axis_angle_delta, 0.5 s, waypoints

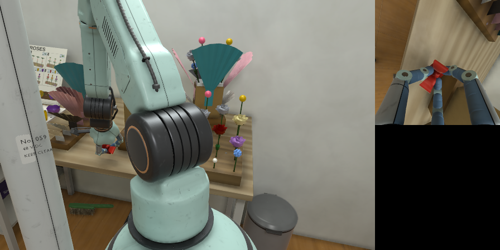R 457 -41 16, 47 -19 -86, 52 -73 45, 20, tips 0 -18 146, 15 9 146, -15 9 146. Base. Camera -376 212 570, 71 -51 -47, -55 -83 7

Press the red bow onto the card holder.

position: -2.5 -4.4 1.8; rotation: -0.87 -0.47 -0.17 21.2; gripper: 1.7; thumb: 0.0 0.2 0.0; index: 0.0 -0.1 0.0; middle: 0.1 -0.1 -0.1
base: 0.0 0.0 0.0
